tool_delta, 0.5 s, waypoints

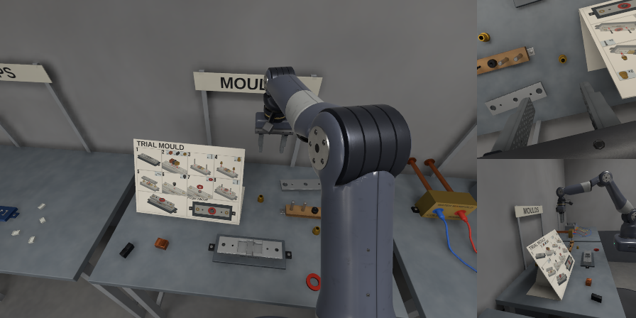R 105 479 549, 0 100 -1, -100 0 7, 56. Base. Camera 796, 0 69 72, 100 0 0

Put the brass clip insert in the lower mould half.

R501499499500500500500 B526544500
